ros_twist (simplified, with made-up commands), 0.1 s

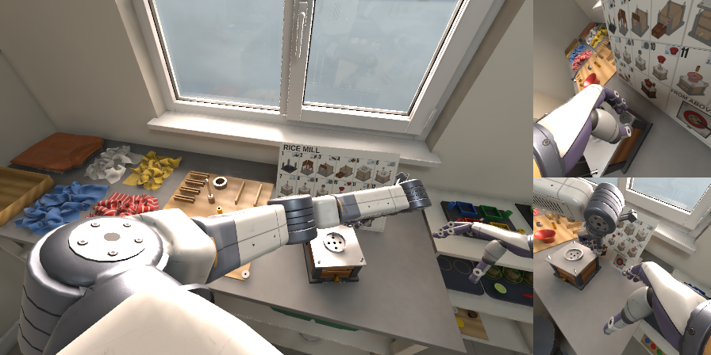R 632 -102 223, -34 26 -90, 61 79 0, 96, tips 15 -12 123, 21 106 124, 4 106 125, -13 107 122, -28 104 102. L 620 151 130, 0 0 -100, 26 -97 0, 30, tips 15 -24 125, 24 -69 126, 7 -69 126, -10 -40 66, -22 -39 60. Base. Camera 111 55 754, 53 49 -69, 68 -74 0

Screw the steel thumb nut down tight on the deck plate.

right_twist: {linear: {x: 0.000, y: 0.000, z: 0.000}, angular: {x: 0.00, y: 0.00, z: 0.00}}
right_gripper: {position: 0.096}
right_thumb: {thumb_x: 0.000, thumb_y: 0.000, thumb_z: 0.000}
right_index: {index_x: 0.000, index_y: 0.000, index_z: 0.000}
right_middle: {middle_x: 0.000, middle_y: 0.000, middle_z: 0.000}
right_ring: {ring_x: 0.000, ring_y: 0.000, ring_z: 0.000}
right_little: {little_x: 0.000, little_y: 0.000, little_z: 0.000}
left_twist: {linear: {x: -0.006, y: -0.006, z: -0.008}, angular: {x: 0.00, y: 0.00, z: -0.04}}
left_gripper: {position: 0.022}
left_thumb: {thumb_x: -0.001, thumb_y: -0.035, thumb_z: 0.000}
left_index: {index_x: 0.000, index_y: 0.030, index_z: 0.000}
left_middle: {middle_x: 0.000, middle_y: 0.030, middle_z: 0.000}
left_ring: {ring_x: 0.000, ring_y: 0.000, ring_z: 0.000}
left_little: {little_x: 0.000, little_y: 0.000, little_z: 0.000}
cmd_vel: {linear: {x: 0.000, y: 0.000}, angular: {z: 0.00}}
